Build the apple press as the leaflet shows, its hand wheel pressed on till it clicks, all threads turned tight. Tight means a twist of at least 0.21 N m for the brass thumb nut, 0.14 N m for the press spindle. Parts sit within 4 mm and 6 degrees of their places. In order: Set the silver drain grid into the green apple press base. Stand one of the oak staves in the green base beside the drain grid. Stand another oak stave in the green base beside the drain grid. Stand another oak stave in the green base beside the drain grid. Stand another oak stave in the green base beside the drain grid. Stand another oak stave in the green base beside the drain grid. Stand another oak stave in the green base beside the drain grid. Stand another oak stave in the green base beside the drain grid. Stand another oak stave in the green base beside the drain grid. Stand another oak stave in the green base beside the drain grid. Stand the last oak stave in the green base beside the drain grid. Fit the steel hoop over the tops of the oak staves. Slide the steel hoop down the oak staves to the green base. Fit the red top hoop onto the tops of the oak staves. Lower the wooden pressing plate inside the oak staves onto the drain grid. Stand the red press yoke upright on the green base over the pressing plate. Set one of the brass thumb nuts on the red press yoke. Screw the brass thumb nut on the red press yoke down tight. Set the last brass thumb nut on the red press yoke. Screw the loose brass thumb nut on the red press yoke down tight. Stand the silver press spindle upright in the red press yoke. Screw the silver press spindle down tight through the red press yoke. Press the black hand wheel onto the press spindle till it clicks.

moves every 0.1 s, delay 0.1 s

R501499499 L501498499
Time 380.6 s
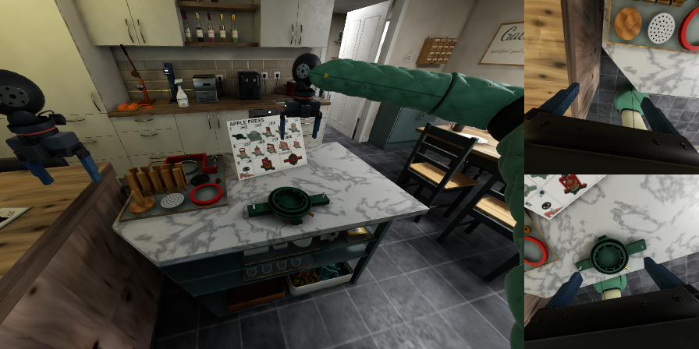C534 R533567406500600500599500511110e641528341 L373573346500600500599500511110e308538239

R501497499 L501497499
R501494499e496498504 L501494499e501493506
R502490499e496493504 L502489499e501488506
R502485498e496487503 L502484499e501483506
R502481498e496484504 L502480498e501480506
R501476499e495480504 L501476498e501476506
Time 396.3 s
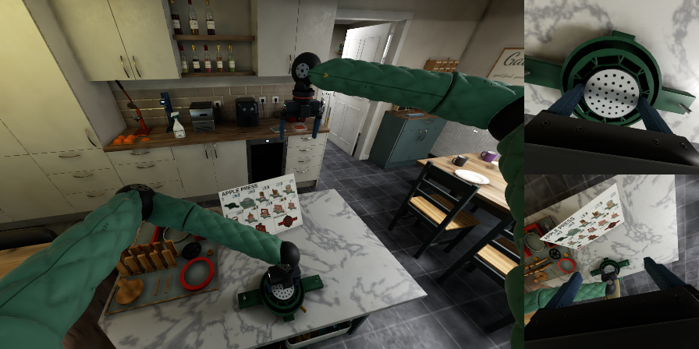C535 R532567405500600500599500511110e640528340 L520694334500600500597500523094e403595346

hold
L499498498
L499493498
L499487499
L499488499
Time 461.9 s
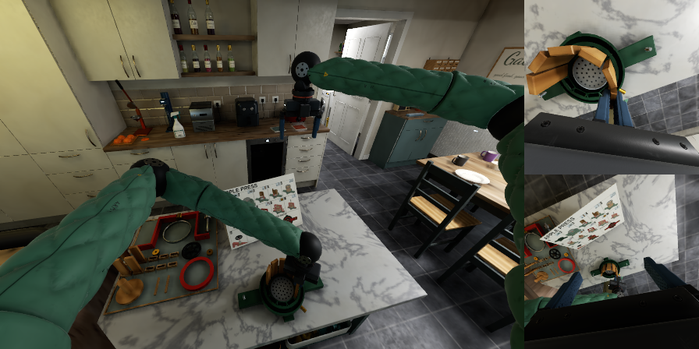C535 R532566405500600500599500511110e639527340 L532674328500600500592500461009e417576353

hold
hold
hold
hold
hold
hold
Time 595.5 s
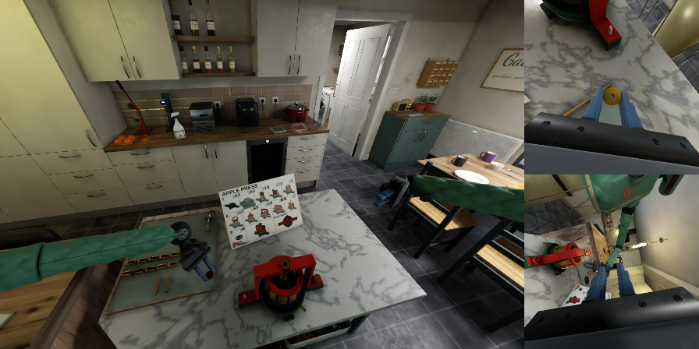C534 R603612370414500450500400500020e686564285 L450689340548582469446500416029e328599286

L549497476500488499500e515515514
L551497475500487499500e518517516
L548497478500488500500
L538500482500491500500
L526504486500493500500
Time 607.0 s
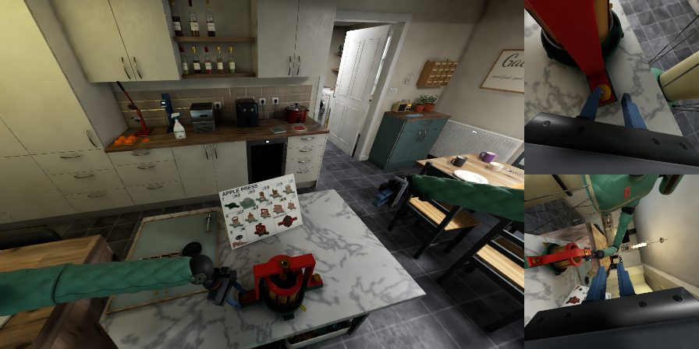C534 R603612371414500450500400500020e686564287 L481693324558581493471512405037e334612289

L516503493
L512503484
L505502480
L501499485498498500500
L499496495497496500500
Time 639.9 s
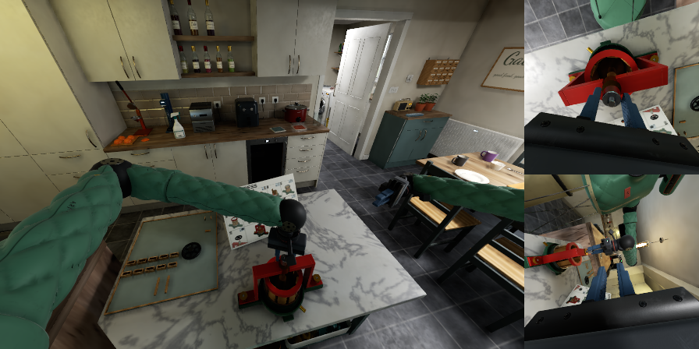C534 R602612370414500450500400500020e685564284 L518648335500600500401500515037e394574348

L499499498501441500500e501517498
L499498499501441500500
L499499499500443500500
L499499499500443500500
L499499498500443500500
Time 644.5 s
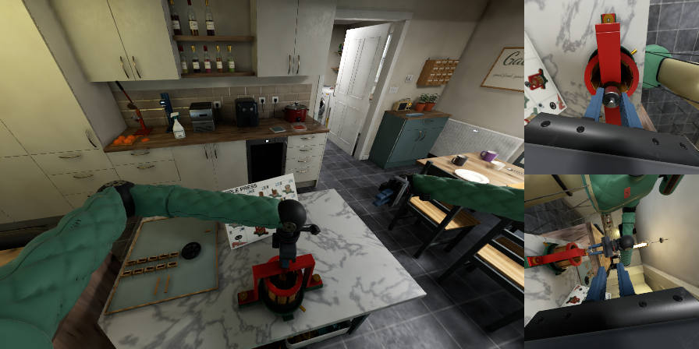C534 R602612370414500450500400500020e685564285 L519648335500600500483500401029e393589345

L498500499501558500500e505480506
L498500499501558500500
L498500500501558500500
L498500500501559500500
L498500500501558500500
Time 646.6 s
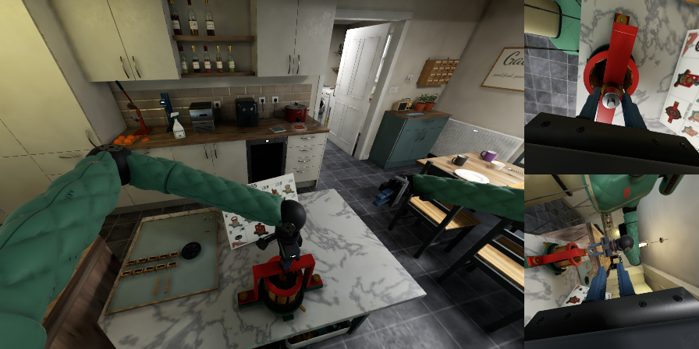C534 R602612370414500450500400500020e685564284 L518648335500600500480500598037e397564350

L500498498500477500500
L499498498501456500500
L498499498501445500500e499514499
Re496499510 L499499499500442500500
L499499499500442499500
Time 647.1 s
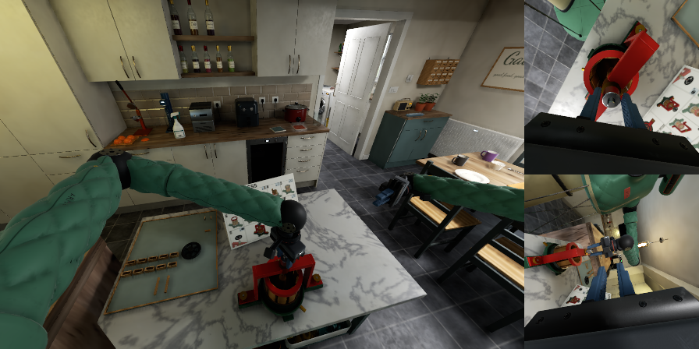C534 R602612370414500450500400500020e685564284 L518648334500600500434500576037e396567350

L499499499500442500500
L499500498500443500500
L500499499500442500500
L499499498501442500500
L499499498501442500500
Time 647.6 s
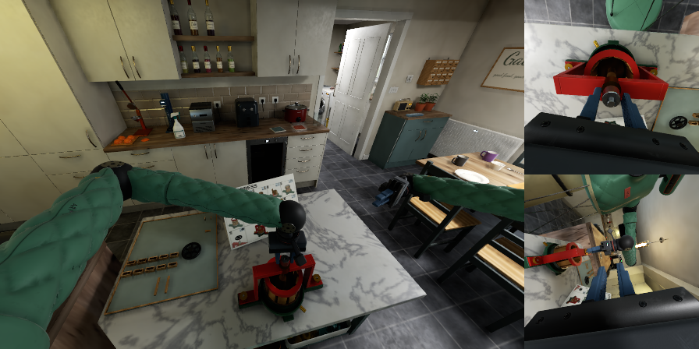C534 R602612370414500450500400500020e685563284 L518649334500600500401500483037e394577348

L499499498500442500500
L499499499500443500500e501519497
L499499499500442500500
L499498499500441500500
L499499499500443500500
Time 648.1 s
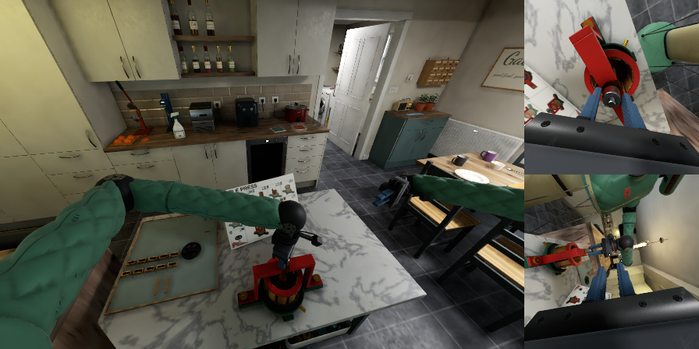C534 R602612370414500450500400500020e685563284 L518648334500600500463500407037e393586346

L499499499500443500500
L499499498500442500500e503522494
L499499499500441500500
L499499499500442500500
L499499498500443500500
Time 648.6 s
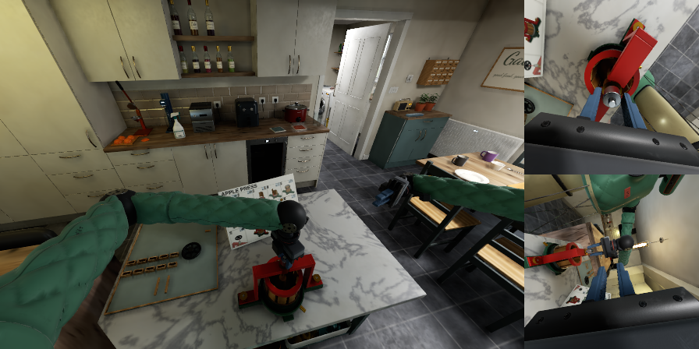C534 R602612370414500450500400500020e685563285 L518649335500600500560500420037e393598342

L499499498501442500500
L499499498501441500500e505524492
L500499499500441500500
L499499499500442500500
L499499499500443500500
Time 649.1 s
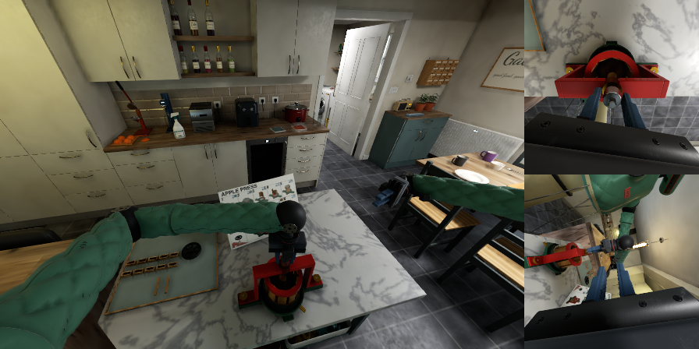C534 R602612370414500450500400500020e685563285 L518649335500600500600500510037e394611338

L499499498501443500500e507527489
L499499498501442500500
L499499498501446500500
L499499499500465500500
L499499499500485500500
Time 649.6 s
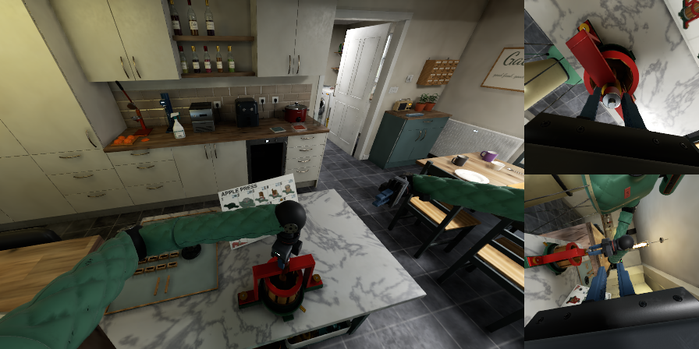C534 R602612370414500450500400500020e685563285 L518649334500600500546500589037e397626331

hold
hold
L499499499500501500463
hold
hold
L500498498
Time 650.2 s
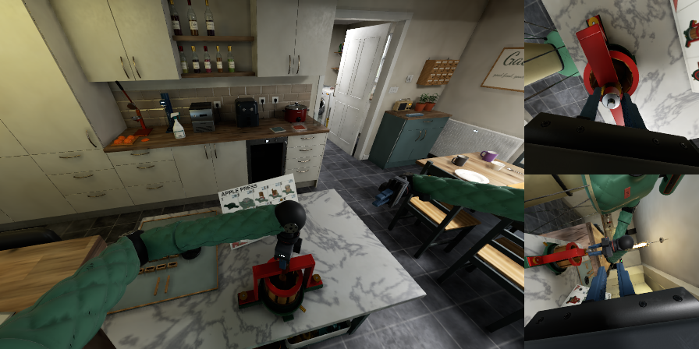C534 R602612370414500450500400500020e685563285 L518649335500600500534500594033e397628330

L500498499501503500500
L500498499501522499500e498485509
L500498499500543499500
L500498498500555500500
L499498498500559500500e496469515
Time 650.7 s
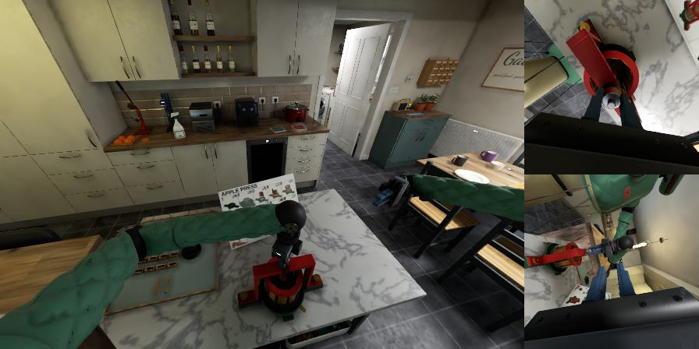C534 R602612370414500450500400500020e685563285 L519649335500600500560500580029e396623332

L499499498500559500500
L499499498500558500500
L499499498500558500500
L499499498500558500500e499472512
L498499498500558500500
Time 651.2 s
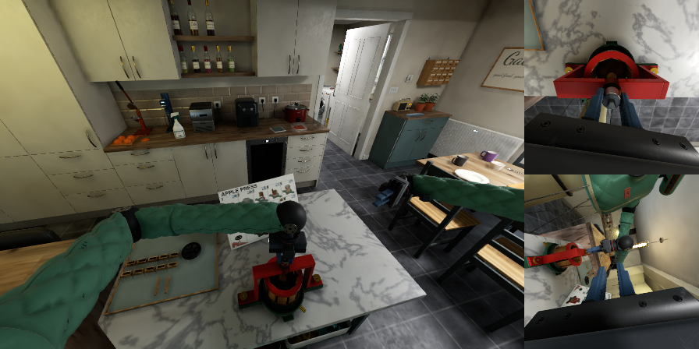C534 R602612370414500450500400500020e685563284 L519649335500600500600500490029e394609338

L498499498500558500500
L498499498500557500500
L498499498500558500500
L498499498500557500500e502477508
L497499498500557500500
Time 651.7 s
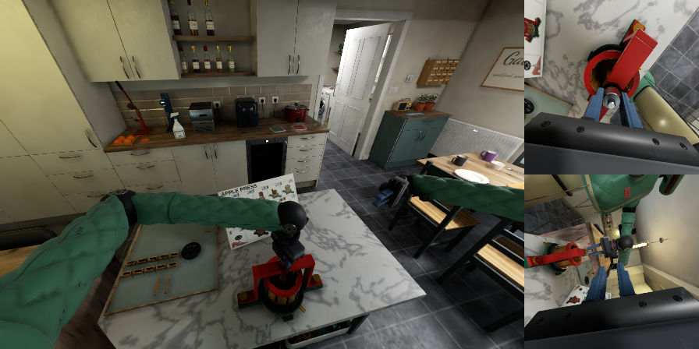C534 R602612370414500450500400500020e685563284 L519649334500600500543500410029e393596343

L497499499500557500500
L497499499500558500500
L497499499500558501500
L497499499500558501500e506478507
L498499500500557500500
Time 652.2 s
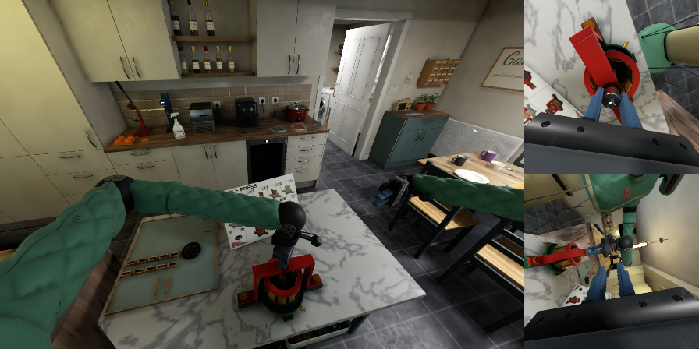C534 R602612370414500450500400500020e685563285 L519649334500600500446500416029e393585346

L498499500500558501500
L498499500501557500500
L498499500501557500500
L498499500501557500500e507480505
L498499500501559500500
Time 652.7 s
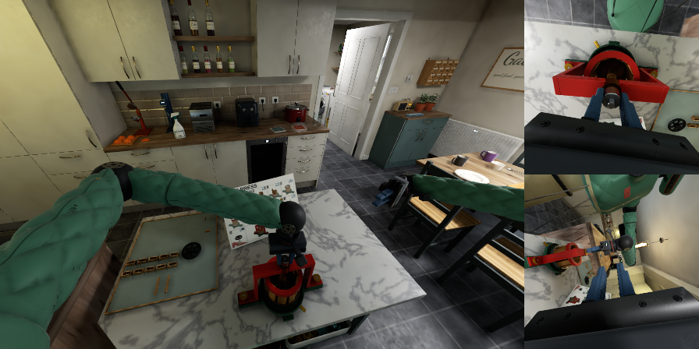C534 R602612370414500450500400500020e685563285 L518649334500600499400500501029e394575348

L499499500501558500500
L499499500501557500500
L499499500501557500500
L499499500501554500500
L499499500501536500500
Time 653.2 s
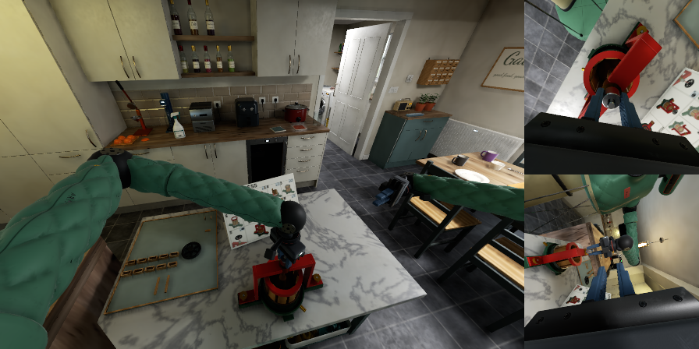C534 R602611370414500450500400500020e685563285 L518649334500600500449500586029e397566350

hold
hold
L500499499501500499500
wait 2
L500499499500500500510
L500499499500500500508
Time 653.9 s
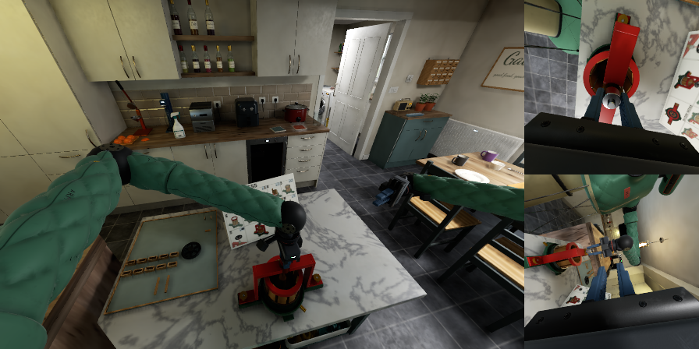C534 R602611370414500450500400500020e685563284 L518649334500600500479500598029e397563350

hold
hold
L499498499501496499500
L498498499501477499500
L498499498500456500500e500512499
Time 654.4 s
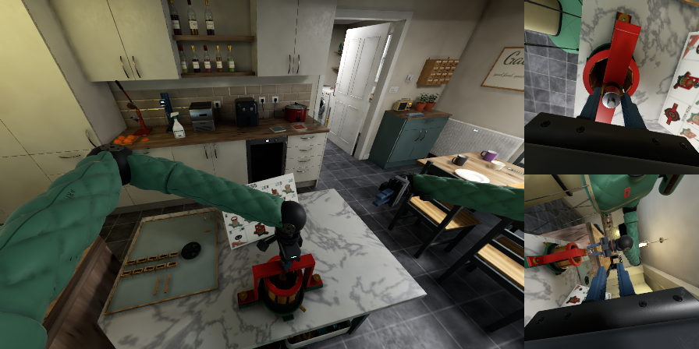C534 R602612370414500450500400500020e685563284 L518649334500600500474500597037e397564350

L499499498500444500500
L500498499500442500500
L499500499500443500500
L499499499500443500500
L499499498500443500500e500517498
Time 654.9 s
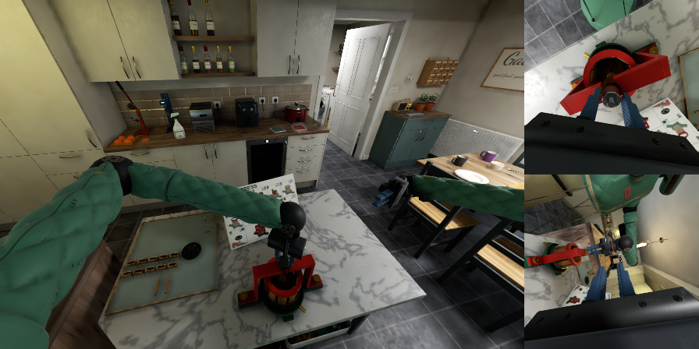C534 R602613370414500450500400500020e685563285 L518650335500600500405500533037e395572349

L499499498501443500500
L499499499501442500500
L499499499500443500500
L499498499500442500500
L499499499500442500500e501521496
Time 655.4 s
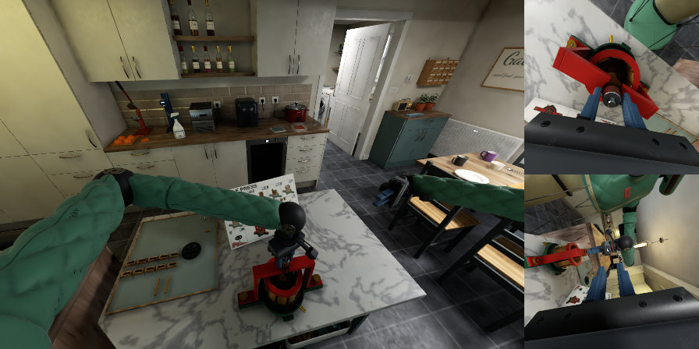C534 R602612370414500450500400500020e685563284 L518650335500600500422500437037e394581347

L499499498500442500500
L499499499500442500500
L499499498500443500500e502522495
L499499499500442500500
L499499499500443500500
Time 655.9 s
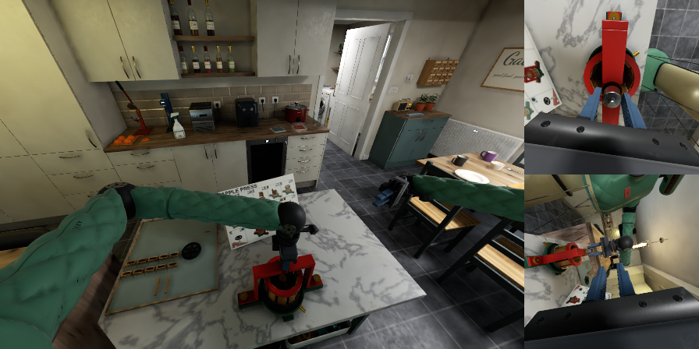C534 R602612370414500450500400500020e685563285 L518650334500600500514500401037e393592344

L499499499500443500500
L499499498501441500500e503523494
L499499498501442500500
L499499498500442500500
L500499499500442500500
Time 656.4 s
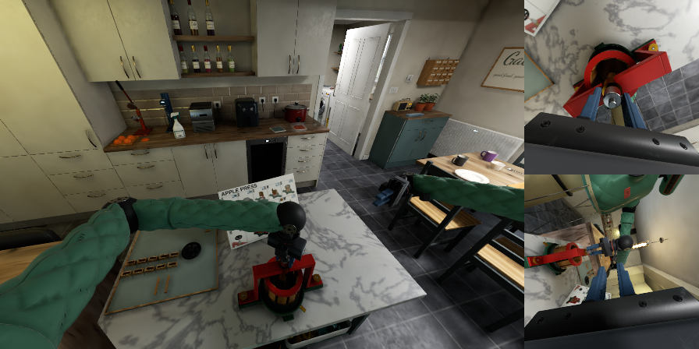C534 R602612370414500450500400500020e685563284 L518649334500600500591500459037e393603341

L499499499500442500500e506526490
L499499499500443500500
L499499498501442500500
L499499498501441500500e508529488
L499498498501443500500
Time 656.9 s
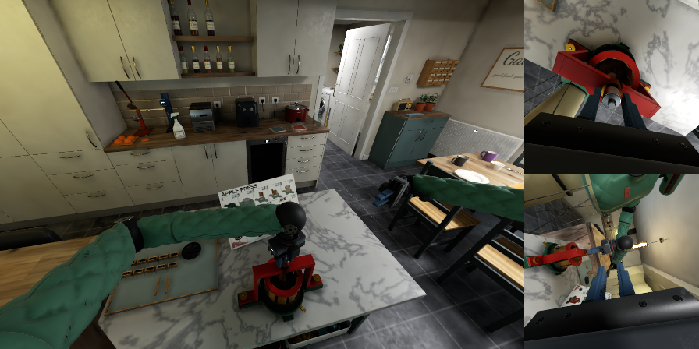C534 R602612370414500450500400500020e685563285 L518650334500600500582500557037e395618335

L499499499500446500500
L499499499500466500500
L499499499500486500500e504505499
hold
hold
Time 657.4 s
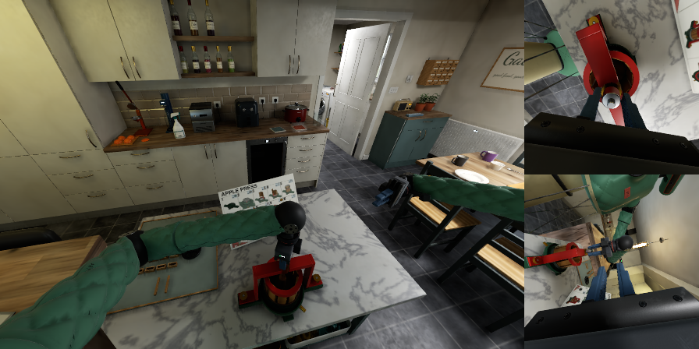C534 R602612370414500450500400500020e685563285 L518650335500600500533501594037e397628330

L499499499501500500463
hold
hold
L500498498
L500498499500504499500
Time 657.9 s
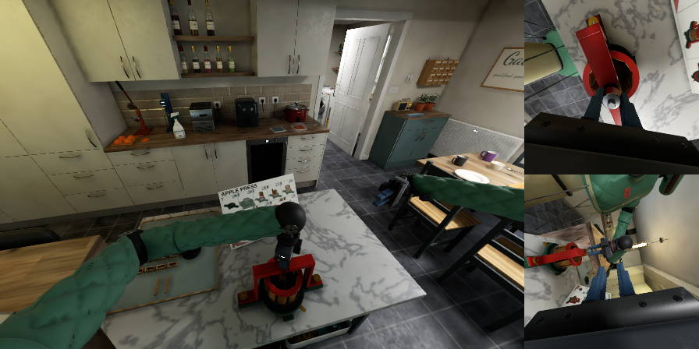C534 R602612370414500450500400500020e685563285 L518650335499600500533500594029e397628330

L500498499500523499500
L500498499500544500500
L500498498500555500500e496470516
L499498498500558500500
L499498498500559500500
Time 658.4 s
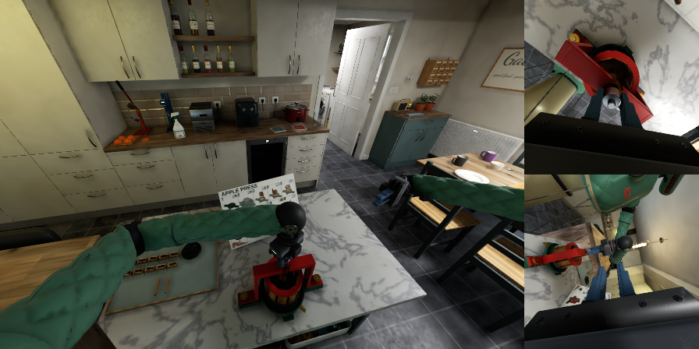C534 R602612370414500450500400500020e685563285 L519650335500600500581500558029e396620333

L499498498500557500500
L499499498500557500500e499471513
L499499498500558500500
L498499498500557500500
L498499498500558500500
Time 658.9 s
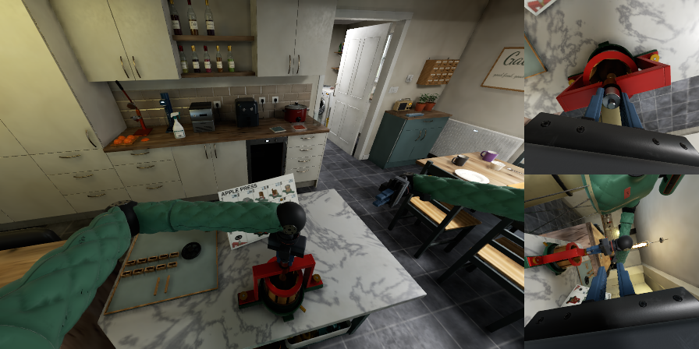C534 R602612370414500450500400500020e685563284 L519650335500600500592500462029e393605340

L498499498500559500500
L498499498500558500500e503475509
L498499498500558500500
L497499498500558500500
L497499499500559500500
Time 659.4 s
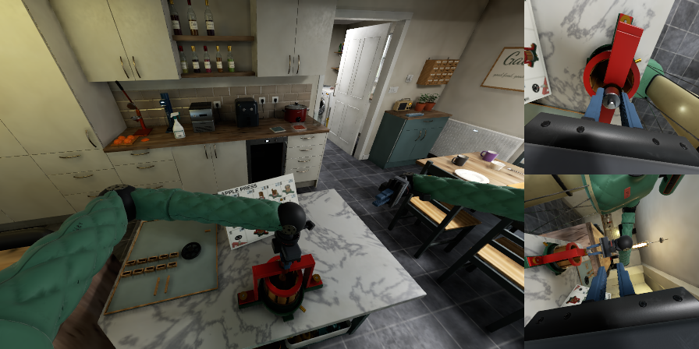C534 R602612370414500450500400500020e685563284 L519650334500600500516500401029e393593344

L497499499500559500500
L497499499501558500500e505479506
L497499499501557500500
L497499500501556500500
L498499500501557500500
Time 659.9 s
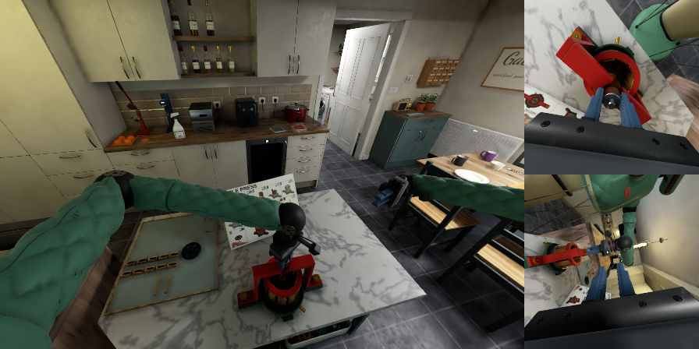C534 R602612370414500450500400500020e685563285 L518651334500600500423500436029e393583347

L498499500501558500500
L498499500501558500500e507481505
L498499500501557500500
L498499500501558500500
L499499500501558500500
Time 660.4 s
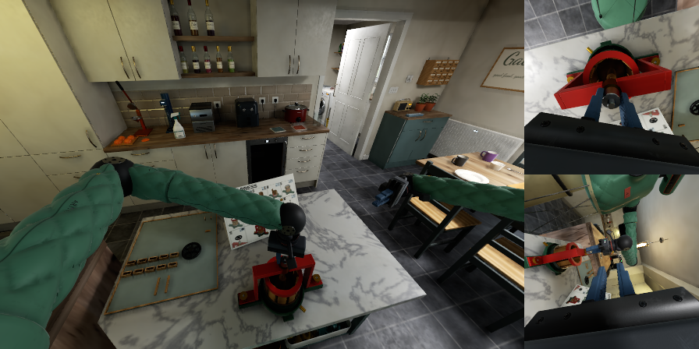C534 R602612370414500450500400500020e685563285 L518651334500600500405500532029e395573349

L499499500500557500500
L499499500500558500500
L499499500500553500500e507486503
L499499500500536500500
hold
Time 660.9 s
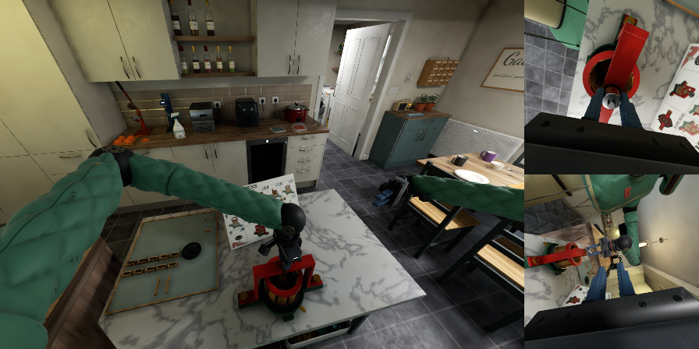C534 R602613370414500450500400500020e685564285 L518651334500600500473500596029e397565350

hold
hold
L500499499500500500510
L500499499500500500508
hold
hold
